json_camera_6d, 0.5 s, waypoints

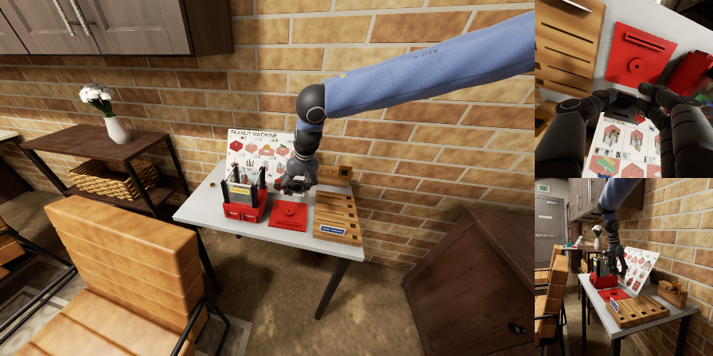R 123 43 714, 3 63 77, -100 5 0, 30, tips 0 -23 178, 15 32 178, -15 28 180. Base. Head 4 37. Camera 586, -1 -80 -60
{"arm": {"position": [0.123, 0.043, 0.714], "rotation": [0.038, 0.771, -0.635, -0.999, 0.046, -0.004], "gripper": 0.030, "thumb": [0.000, -0.023, 0.178], "index": [0.015, 0.032, 0.178], "middle": [-0.015, 0.028, 0.180]}, "base": [0.000, 0.000, 0.000], "head": [0.071, 0.648]}

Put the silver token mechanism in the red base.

{"arm": {"position": [-0.019, 0.108, 0.641], "rotation": [0.033, 0.777, -0.629, -0.999, 0.034, -0.011], "gripper": 0.016, "thumb": [0.000, -0.013, 0.176], "index": [0.015, 0.033, 0.178], "middle": [-0.015, 0.016, 0.177]}, "base": [0.000, 0.000, 0.000], "head": [0.070, 0.648]}
